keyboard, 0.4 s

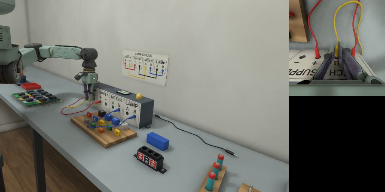R -288 325 1003, 1 100 0, -76 1 65, 10. Base. Camera 392, 2 27 96, 100 -9 0

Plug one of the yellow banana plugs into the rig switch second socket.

> d6 w7 x10
